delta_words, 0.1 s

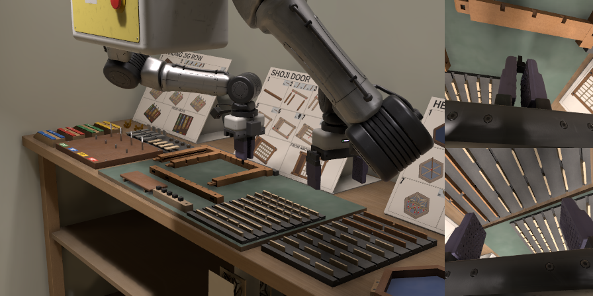R 230 428 1295, 0 100 0, -93 0 -36, 94. L 55 484 1673, 0 100 0, 81 0 59, 10. Base. Camera 581, 0 27 96, 100 1 0

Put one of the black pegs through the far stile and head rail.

R right 0 tipaway 0 L right 31 down 8 away 43 tipaway 0 close 10 B500500500
